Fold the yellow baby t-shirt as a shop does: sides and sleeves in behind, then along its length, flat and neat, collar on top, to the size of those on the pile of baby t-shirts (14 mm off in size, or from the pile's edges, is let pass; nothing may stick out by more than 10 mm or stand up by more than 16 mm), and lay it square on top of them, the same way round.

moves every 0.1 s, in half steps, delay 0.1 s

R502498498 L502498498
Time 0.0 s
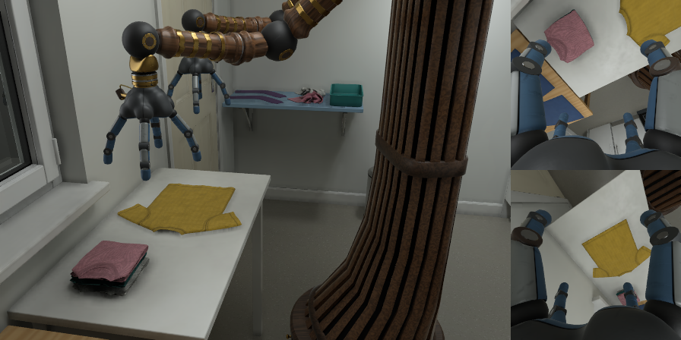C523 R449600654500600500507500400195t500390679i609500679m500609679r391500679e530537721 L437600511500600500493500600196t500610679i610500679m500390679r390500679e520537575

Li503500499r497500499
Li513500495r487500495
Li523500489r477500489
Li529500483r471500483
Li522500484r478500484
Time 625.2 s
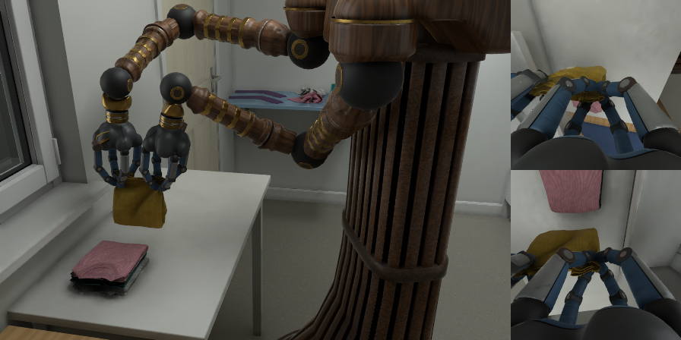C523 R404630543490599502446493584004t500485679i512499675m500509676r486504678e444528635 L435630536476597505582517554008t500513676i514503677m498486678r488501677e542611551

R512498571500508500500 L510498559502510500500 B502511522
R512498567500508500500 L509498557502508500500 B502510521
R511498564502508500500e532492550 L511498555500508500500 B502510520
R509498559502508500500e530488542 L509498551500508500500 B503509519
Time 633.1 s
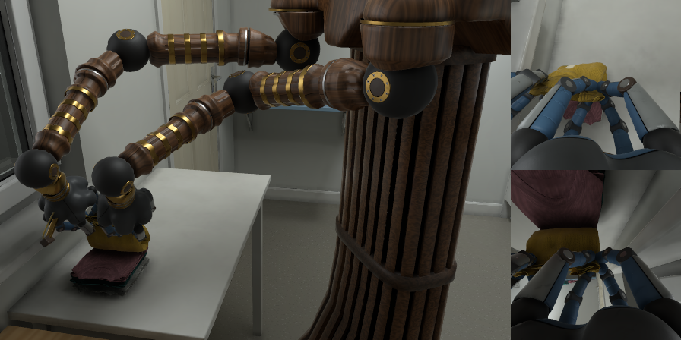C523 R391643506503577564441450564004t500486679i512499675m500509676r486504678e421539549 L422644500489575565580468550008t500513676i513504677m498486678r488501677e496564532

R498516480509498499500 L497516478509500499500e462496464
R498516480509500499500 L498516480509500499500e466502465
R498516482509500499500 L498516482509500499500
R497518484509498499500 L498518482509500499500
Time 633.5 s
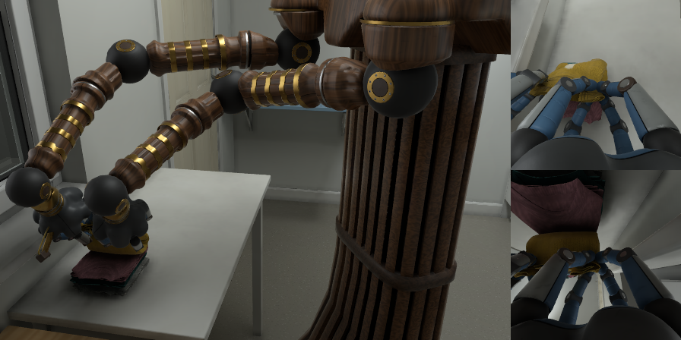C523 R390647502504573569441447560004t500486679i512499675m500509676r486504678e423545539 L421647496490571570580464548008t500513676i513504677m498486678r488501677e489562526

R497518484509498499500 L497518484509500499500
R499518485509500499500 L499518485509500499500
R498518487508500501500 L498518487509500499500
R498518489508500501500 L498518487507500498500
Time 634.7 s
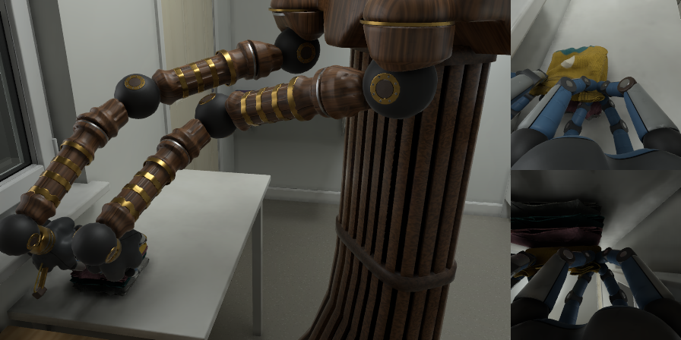C523 R388659495505562578439440552004t500486679i512499675m500509676r486504678e432563518 L419659489492561579578455542008t500513676i513504677m498486678r488501677e481574512

R503510497 L503510497e502528488
L501506498502500501500e499518489
hold
L503498499
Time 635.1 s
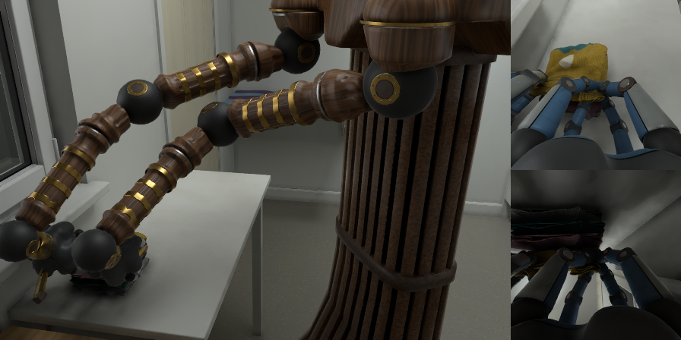C523 R388661495506562579439440551004t500486679i512499675m500509676r486504678e434566516 L419661488493560580579454542008t500513676i513504677m498486678r488501677e482579511

hold
hold
hold
hold
R504498501 L502498501
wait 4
R502496501t500512493i489501494m500487492r517496490 L503496499t500492495i486496491m502517490r515499491e492492493
Rt500506496i496501498m500496497r509496495 Lt500498498i494496496m502508495r506499496e490486492
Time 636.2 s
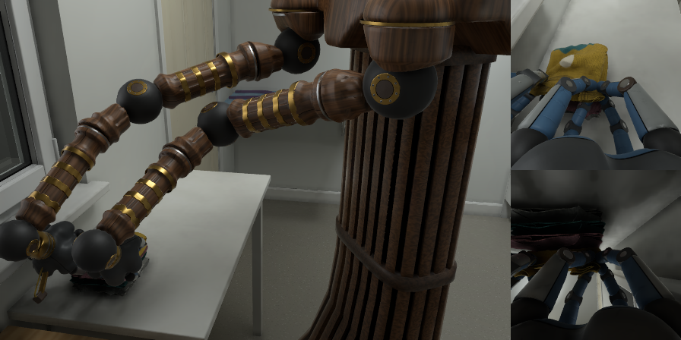C523 R388661495506562579439440552004t500486679i512499675m500509676r486504678e433566516 L419661489492560580579454542008t500513676i513504677m498486678r488501677e482579511

R504494499t500495499i507501502m500509501r496496499 L503496499t500507502i505496501m501495500r493499501
R504494499t500497500i507501504m500509503r496496501 L503496499i506496502m501494501r492499502
R504494501t500491500i513500504m500515503r490496501 L504494501t500512503i512496502m502488501r486500502
R503494503t500495500i507500502m500508502r493497501 Lt500504501i508498501m502493501r493500501
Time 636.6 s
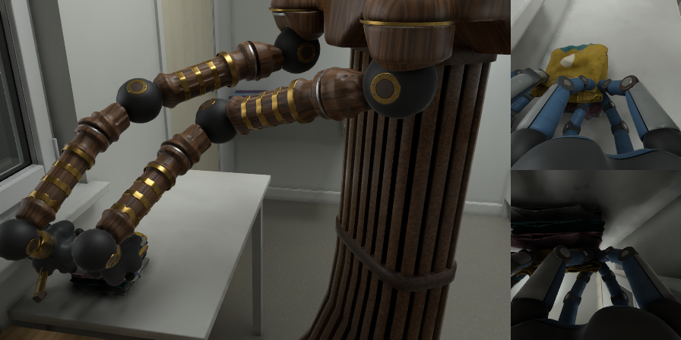C523 R388660495506562579439440551014t500481678i516500677m500515677r483502678e433565516 L419660488492560580579454542017t500518678i518501678m499482678r484500678e481577510

R503494503t500490500i508500500m500509500r488497500 L503496503t500507500i509499500m501491500r492500500
R503494503t500497500i503500500m500503500r496499500 L501494503t500502500i503500500m500498500r497500500
R503494503t500494500i507500500m500507500r494501500 L501494503t500507500i506501500m500494500r493500500e491486495
Rt500496500i506500500m500506500r496501500 L504496501e488484492
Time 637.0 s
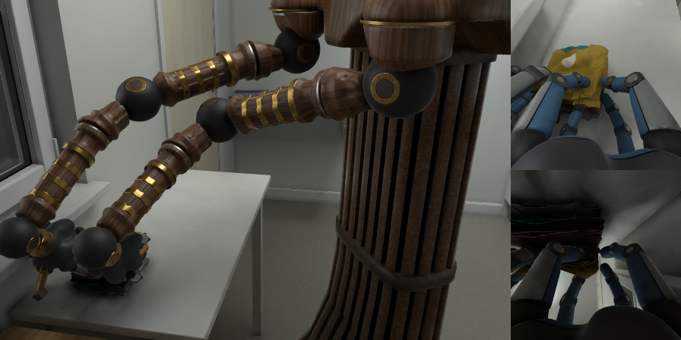C523 R388659496506562579439440551034t500472679i526500679m500526678r472499678e433564518 L419659489492560580579454542034t500527679i527499679m500473679r474500678e481576511

R504496501 Le498504495
Le509526499
Le513536498
Rt500497500i504500500m500504500r497500500 Lt500503500i503500500m500497500r497500500e511530498
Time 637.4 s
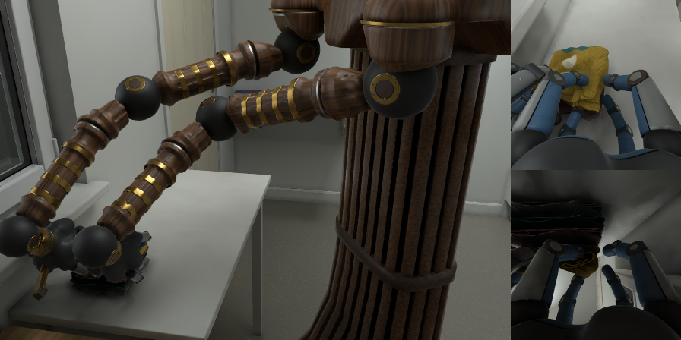C523 R388659496506562579439440551043t500469679i531500679m500531678r469500678e432564518 L420659489493560580579454542043t500531679i531500679m500468679r469500678e482576512

R504496501 L504498501
L501496503e493492495
R503496499 L501496498499500502500t500501500e487482494
R502496494497500501500 L501496492497500501500r499500500e486480491
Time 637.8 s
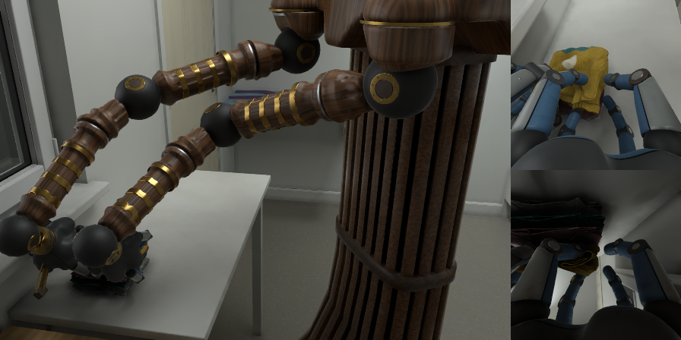C523 R388659496506562579439440551049t500466679i535500679m500535678r466500679e432563518 L420659490492560580579454542049t500534679i534500679m500466679r466500678e483579512

R500496487496500501500r499500500 L500496487496500501500e485482488
R501496485496500501500 L501498485494500500500e487486489
R501498484495500502500 L500498483493500502500e491494490
R500498483493500502500 L498496482493500502500
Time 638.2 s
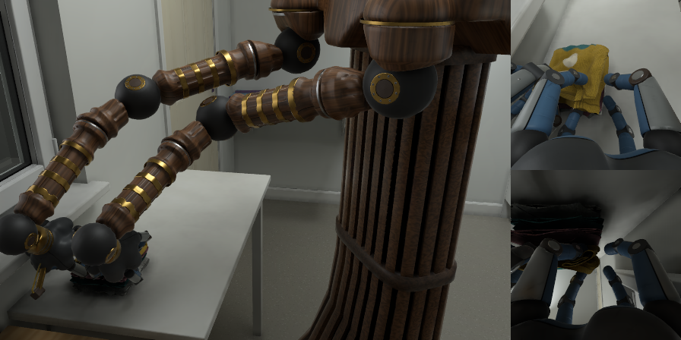C523 R388658494506564577439441553050t500466679i535500679m500535678r465500679e432563518 L419659487492562578579456543049t500534679i534500679m500466679r465500678e481575512

R500498483493500502500 L498498480493500502500
R500498483493500502500 L498500480493500502500
R500498481493500502500 L498498480493500502500
R500498481493500502500 L498498480493500502500
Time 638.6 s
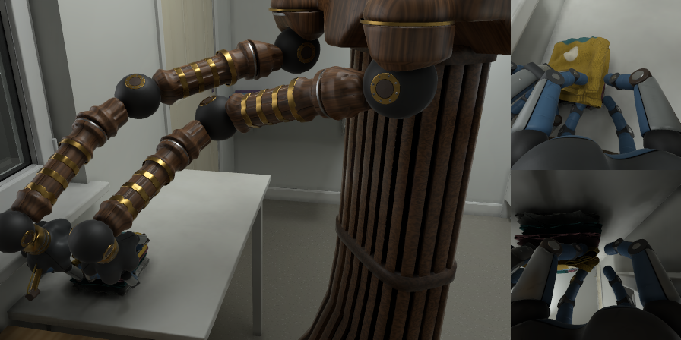C523 R387659490505567574440443556050t500466679i535500679m500535678r465500679e433562517 L418659483491566575579459545049t500534679i534500679m500466679r465500678e481575511

R500498481493500502500e508500482 L500498481493500502500
R498498482493500502500 L500498483494500500500e503520492
R499496485493500502500 L499498485496500501500
R500498487 L501500485495500502500
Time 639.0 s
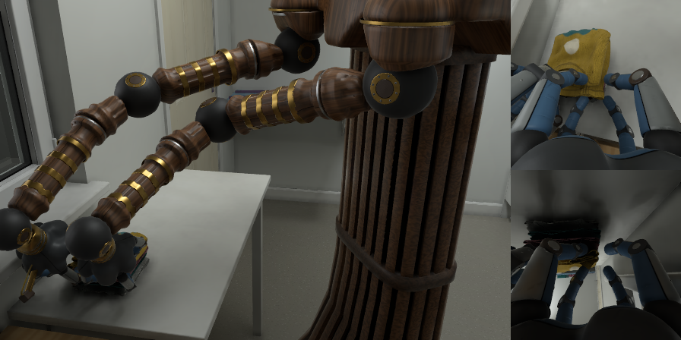C523 R386659485504571570440445559050t500466679i535500679m500535678r465500679e433561515 L417659479491570571580462547049t500534679i534500679m500466679r465500678e481577511

R500498487496500501500 L498498487495500502500
R501498490496500501500 L499498489496500501500
R502490494493500502500 L501490492493500502500
R503482497490500503500 L503482497490500503500
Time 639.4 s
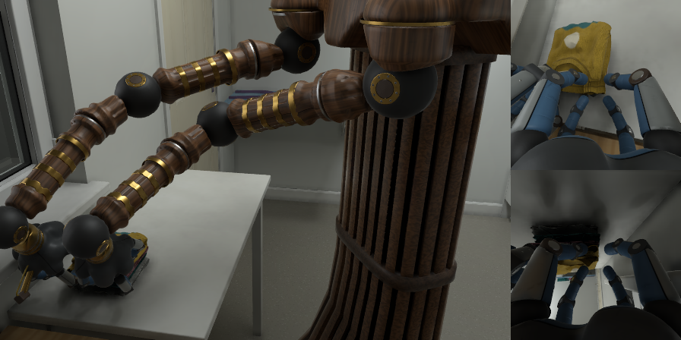C523 R385659483504574568441447561050t500466679i535500679m500535678r465500679e433561515 L417659476490572569580465548049t500534679i534500679m500466679r465500678e482578510

R504474501488500504500 L504476501489500502500
R506472502486500504500 L504474501489498502500
R506468502484500503500 L504472501486498504500
R506468502484500503500 L504470501483500505500
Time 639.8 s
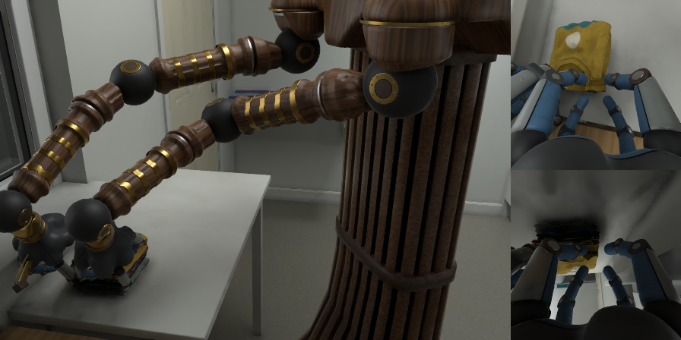C523 R385654482502579561442451565050t500466679i535500679m500535678r465500679e429554523 L417655476489577563580470551049t500534679i534500679m500466679r465500678e484577515

R505468504484500503500e483462543 L505468504483500505500
R504470506482500502500 L507468505483500505500
R506468508482500502500 L508470507482500504500
R509468511482500502500 L508470513482500504500e529492533
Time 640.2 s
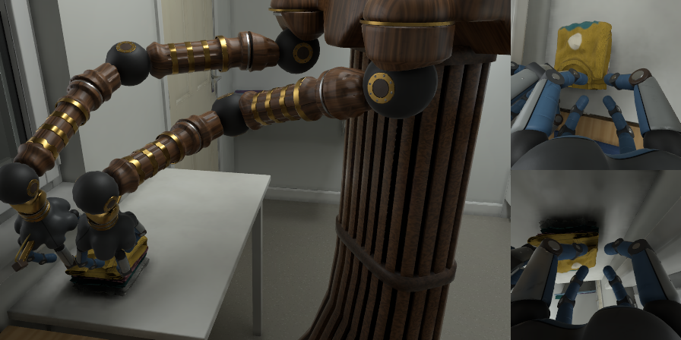C523 R386648482499586551443458570050t500466679i535500679m500535678r465500679e424544535 L417648476485584552581480555049t500534679i534500679m500466679r465500678e490576522

R509470516482500504500 L509472518482500504500e532492535
R507472522482502504500 L508472520483498507500e537496534
R509474522482502502500 L512476521483498507500
R511476523482500502500 L511476523483500505500
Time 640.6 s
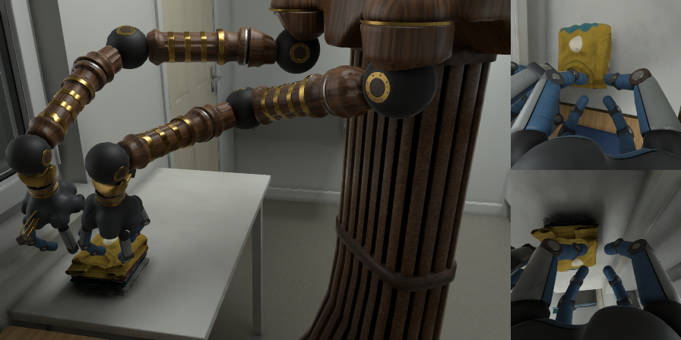C523 R387642486496592539444466575050t500466679i535500679m500535678r465500679e421536550 L419642479482590540581491558049t500534679i534500679m500466679r465500678e499574531

R511478523485500501500 L510478525486500504500
R509480524487500502500 L509482522486500504500
R507484522487500502500 L510486520488500504500e530492523
R509486518489500501500 L509486518490500505500e524484521
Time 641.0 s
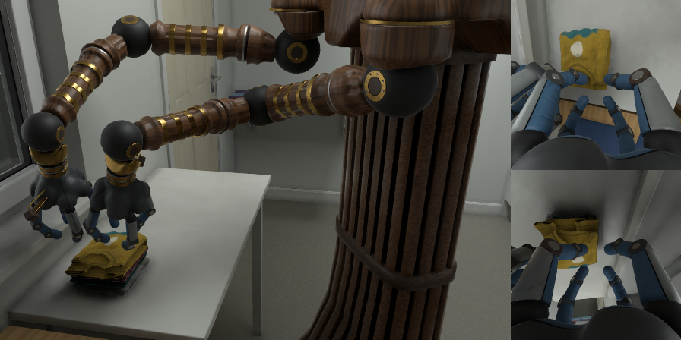C523 R389638491494596527444474579050t500466679i535500679m500535678r465500679e421532564 L420638484479593530581500558049t500534679i534500679m500466679r465500678e508575538

L505490510e511486512
R504496501
R501498496500500500500
hold
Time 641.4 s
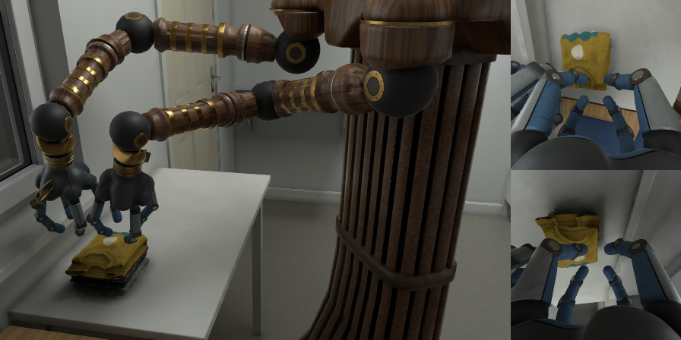C523 R390636493494597522444478580050t500466679i535500679m500535678r465500679e421530571 L421636487477594525581505558049t500535679i534500679m500466679r465500678e512572542

R506500502 L504500501
R512508515505502498500 L508510513504500499500
R517518525508502494500 L511522523509500499500
R517522525509502493500e498512493 L510528525511500499500
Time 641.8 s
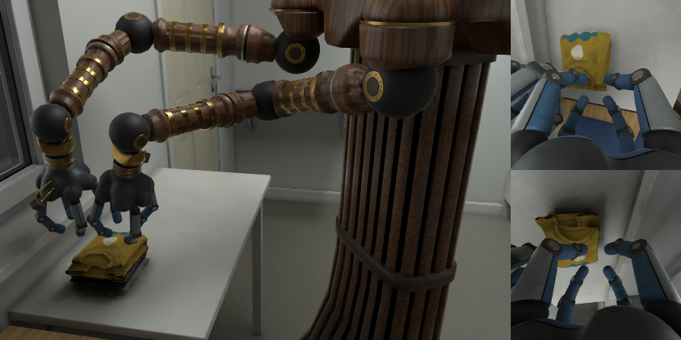C523 R390637494495597524445477580050t500466679i535500679m500535678r465500679e421531571 L421638488477594526581503558049t500535679i534500679m500466679r465500678e513572542

R517522523511502493500 L511526523511500499500e504520495
R516522520511502493500 L510524520511500498500e502522494
R516522520509502493500 L511524518511500498500
R513520517509502493500 L509524518511500499500
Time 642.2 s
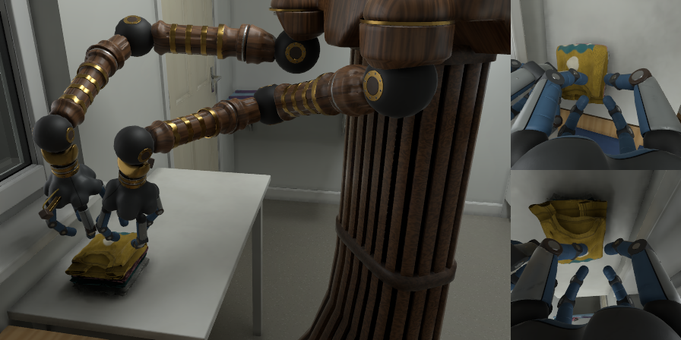C523 R394643500500595531444475579050t500466679i535500679m500535678r465500679e421533570 L423644493478592534581498558049t500535679i534500679m500466679r465500678e514575542

R512520515511502493500 L507524515511500499500
R511520512510500495500 L506522513511500499500
R509520510510502495500 L506520508511500499500
R507518505509502493500 L504520506511500499500
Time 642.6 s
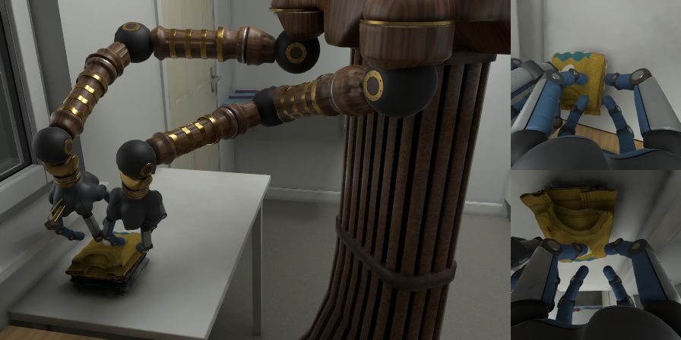C523 R396647504506593537444472578050t500466679i535500679m500535678r465500679e420537568 L424649497479589541581492558049t500535679i534500679m500466679r465500678e514576541

R506518502509502493500 L506520502511498498500
R504520501 L503520499
R503522499 L503520497
R501520496e500514483 L503520497
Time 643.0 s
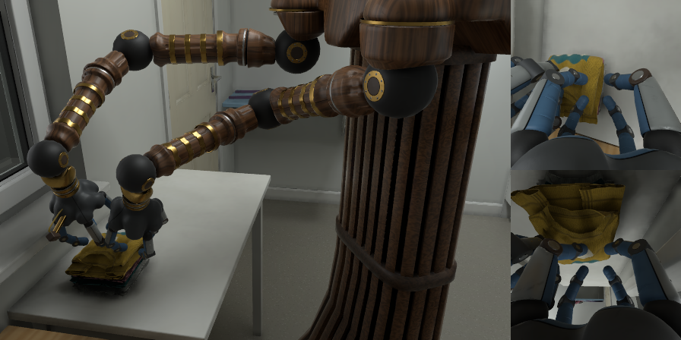C523 R397652505511590542444470577050t500466679i535500679m500535678r465500679e420542564 L425654498480586547580487558049t500535679i534500679m500466679r465500678e512577539

R501518496 L503518497
R502518494 L502518494
R502518494 L503518492
R502514494 L503514492
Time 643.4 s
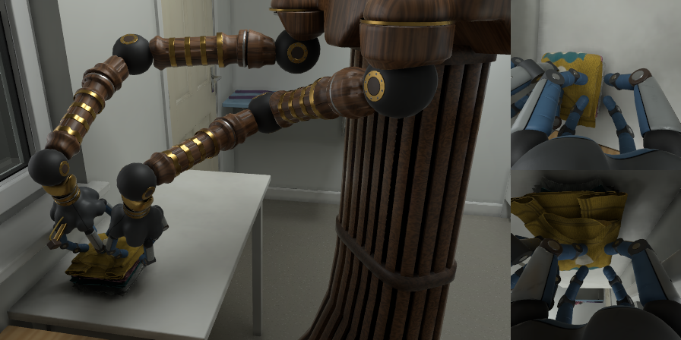C523 R397657505510590543444470577050t500466679i535500679m500535678r465500679e420544562 L425658498480586547580487558049t500535679i534500679m500466679r465500678e512580538

R502508494 L502508494
R502502494 L502502494
R502500494 L502500494
R502500494 L503500492m499499500
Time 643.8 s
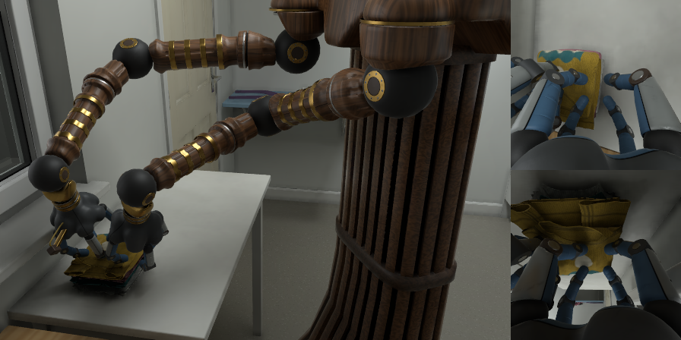C523 R397659504510590543444470577050t500466678i535500678m500535678r465500679e420546560 L425661497480586547580487558049t500535679i534500679m501466679r465500678e511581537

R501502492 L501502492
R501500492 L501500492e487496494
R503500492 L501500492
R503500492 L503498492
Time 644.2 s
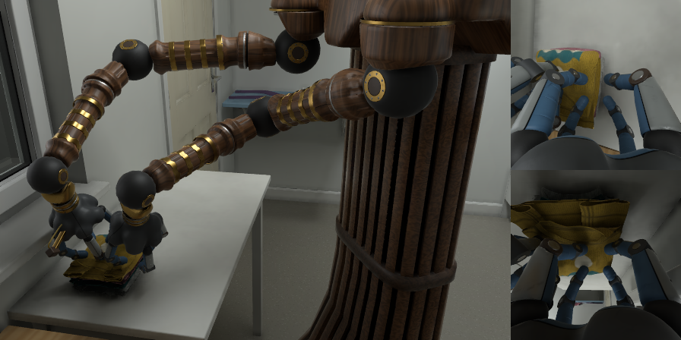C523 R396660502510590542444470577050t500466678i535500678m500535678r465500679e420547559 L424661495480586547581488558050t500535679i534500679m500465679r465500678e510581537

R503500491 L503500491
R501498490 L501500490
R501498492 L501498490
R502498494 L502498494m499500501
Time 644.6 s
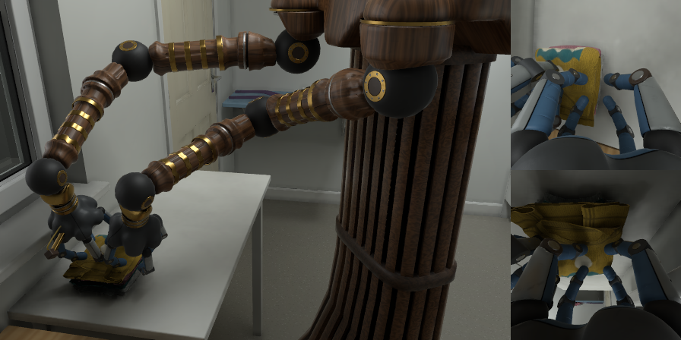C523 R396660501510590542444470577050t500466678i535500678m500535678r465500679e421548557 L424661494480586547580487558050t500535679i534500679m500465679r465500678e509582536

hold
hold
hold
hold
hold
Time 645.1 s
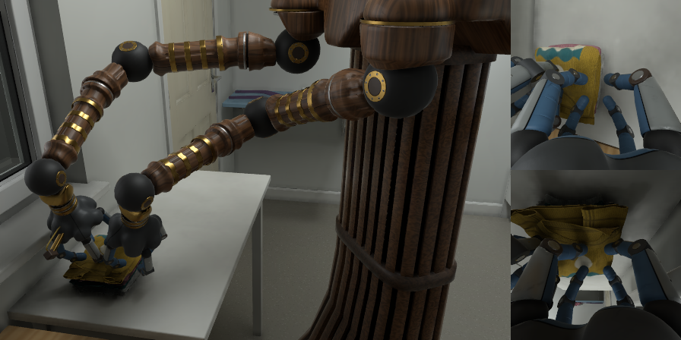C523 R396660500510590542444470577050t500466678i535500678m500535678r465500679e421548557 L424661493480586547580488558050t500535679i534500679m500465679r465500678e509582536

hold
hold
Lm500500499
hold
hold
Lm500499500
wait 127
R502498501491500501500 L503500499490500503500
R503500503482500504500 L504502501482500504500
R503502510475500506500e500492572 L506502506473500505500
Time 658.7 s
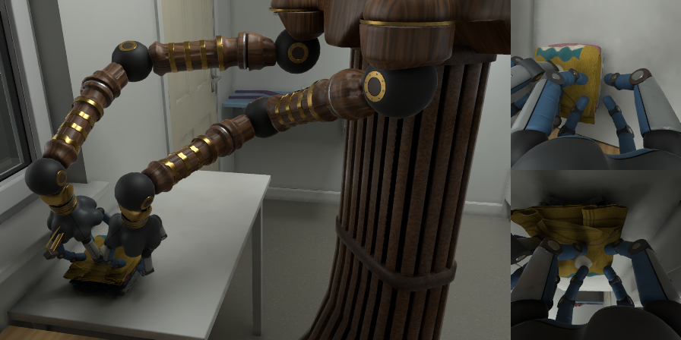C523 R396660500510591540444472578050t500466678i535500678m500535678r465500679e420548559 L424662493479587545581490558050t500535679i534500679m500465678r465500678e510582536

R503504510470500507500e502496579 L504504506468500506500
R504504508468500506500e505502582 L502504505468500506500
R504504506468500506500 L503504503470500507500
R503500503471500505500 L503502503472500507500
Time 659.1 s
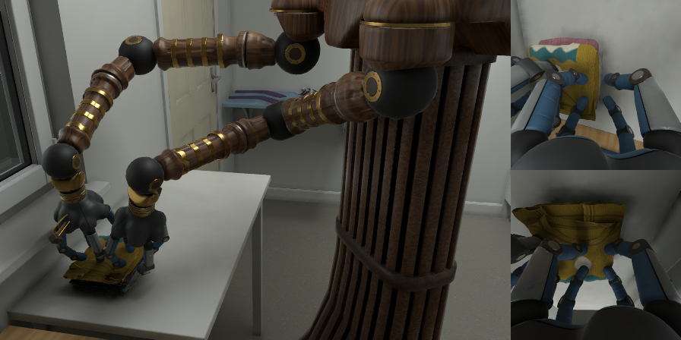C523 R396661501506598520445486582050t500466678i535500678m500535678r465500679e421546576 L425663494476594525581505559050t500535679i534500679m500465678r465500678e522586542

R503502503475500504500 L504504501477500505500
R502502505486500504500 L503502503486500504500
R502500505 L503500503
R502500505 L502500505
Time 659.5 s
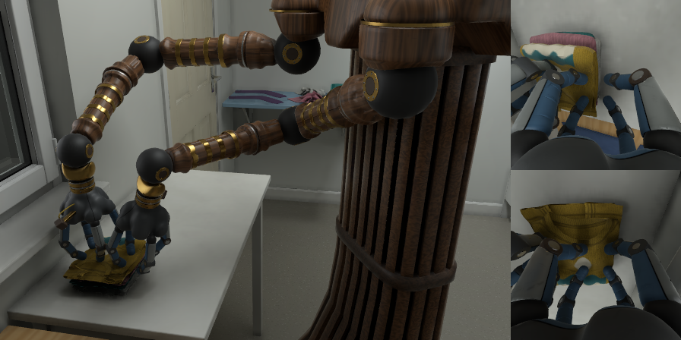C523 R396662502502600503445498583050t500466678i535500678m500535678r465500678e423548589 L425664494472596509580518557050t500535679i534500679m500465678r465500678e532590544

R503500510 L502500505
R504498512 L504498508e497490501
R505498510 L503498510i501500500
R506498508 L504498508
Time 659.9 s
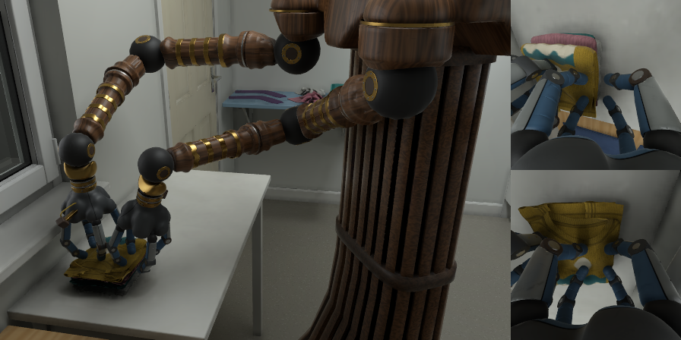C523 R396662504502600503445498583050t500466678i535500678m500535678r465500678e424547591 L425664495472596509580518557050t500535679i534500679m500465679r465500678e533590545

R504500506 L505498504
Rr500501501
R502498501 L502498501
hold
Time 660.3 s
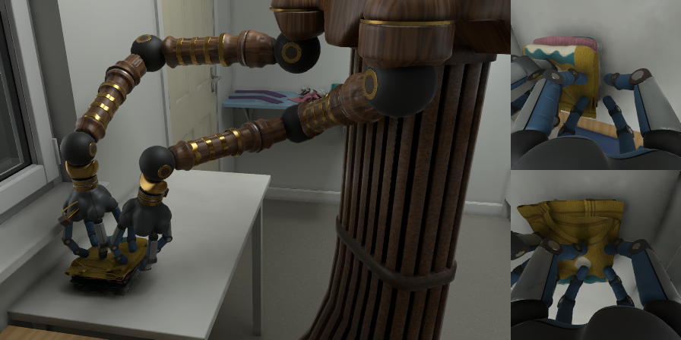C523 R397662505502600503445499583050t500466679i535500678m500535678r465500679e424547593 L425664497472596509580518557050t500535679i535500679m500465679r465500678e534589545

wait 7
Rr500500499
hold
hold
hold
R502494501494500500500 L503494499496500501500
R504488501489500502500 L503488499489500502500
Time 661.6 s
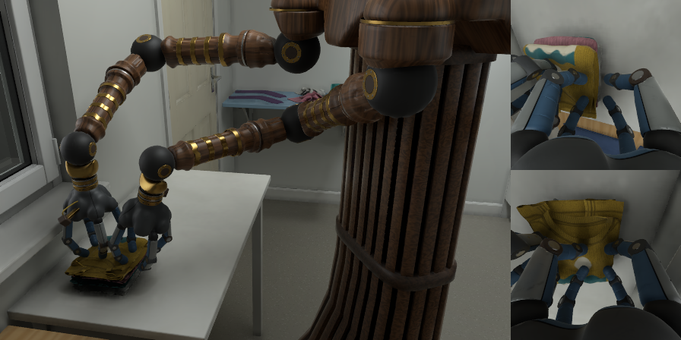C523 R397662505502600503445498583050t500466679i535500678m500535678r466500678e424547593 L425664497472596509580518557050t500535679i535500679m500465679r465500678e534589545

R503486503486500504500 L504484501486500504500
R504486501488500504500e509500529 L504486501487500502500
R503492497493500502500e504500512 L503492499493500502500
R502496494 L500496494
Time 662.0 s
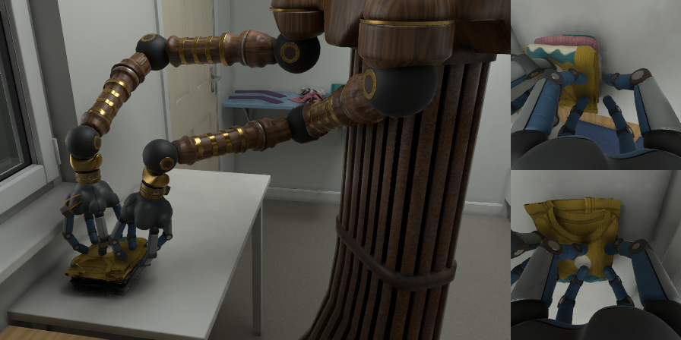C523 R397660506500600494445505583050t500466679i535500678m500535678r466500678e426547600 L425661497470596500580525554050t500535679i535500679m500465679r465500678e538590546

R499500489 L499500489
R499500489 L502500488
R501498490 L501498490
R501496490 L503498491
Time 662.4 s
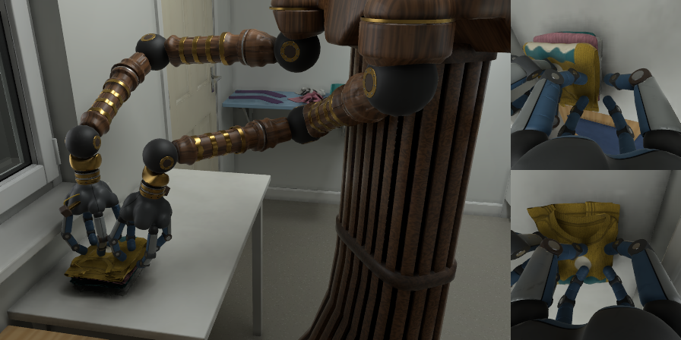C523 R397660504500600493445506583050t500466679i535500678m500535678r466500678e426547599 L425661495470595500580525554050t500535679i535500679m500465679r465500678e538590545

R501496490 L503498491
R499498489 L501498490i499500500
L501498492
R502498494
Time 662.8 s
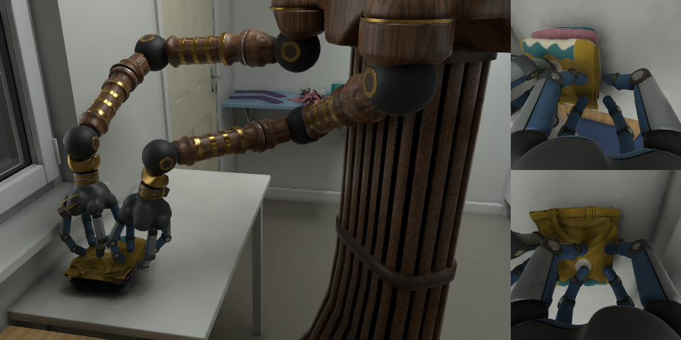C523 R396660502500600493445506583050t500466679i535500678m500535678r466500678e426548597 L425661493470595500580525554050t500535679i535500679m500465679r465500678e537590545

L503498497
hold
R503498499
hold
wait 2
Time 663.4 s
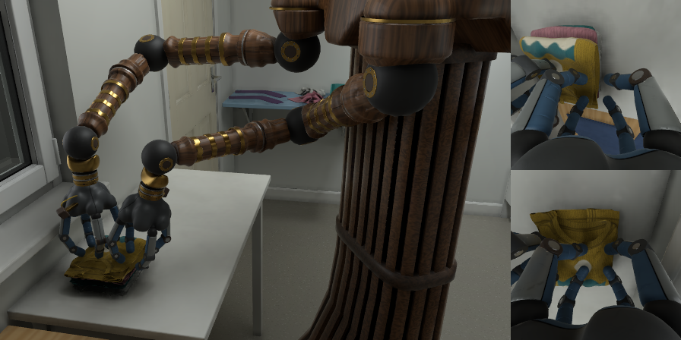C523 R396660501500600493445506583050t500466679i535500678m500535678r466500678e425548597 L425661493470595500580525554050t500535679i535500679m500465679r465500678e537591545

R501498498
hold
R503498497
hold
hold
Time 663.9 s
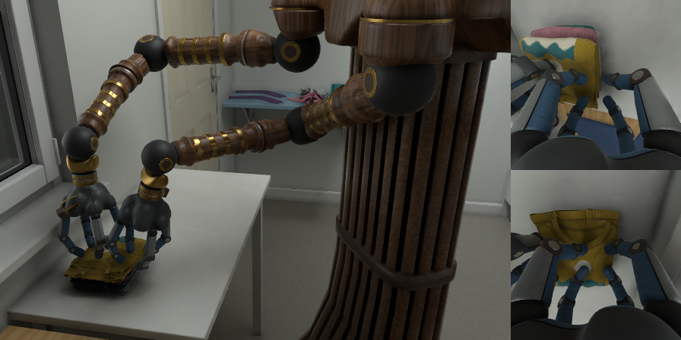C523 R396660501500600493445506583050t500466679i535500678m500535678r466500678e425548597 L425661493470595500580525554050t500535679i535500679m500465679r465500678e537591545

hold
R503486499497500501500 L503488499497500501500
R503474499496500501500 L503476499496500501500
R502472501496500501500 L503476499496500501500
R503480499495500502500e503494510 L503484497496500501500
